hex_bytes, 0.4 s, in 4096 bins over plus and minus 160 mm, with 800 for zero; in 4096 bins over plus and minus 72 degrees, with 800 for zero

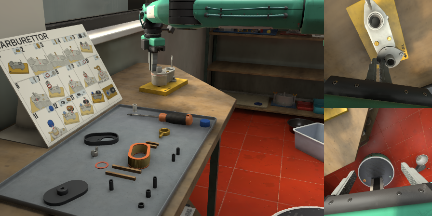R 337 145 1360, 0 100 0, 60 0 80, 110. L -33 313 1313, 0 100 0, 49 0 -87, 8. Base. Camera 404, 0 34 94, 100 -1 0

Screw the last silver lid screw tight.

800800800800800800000802805801804804CE3FFF800800800
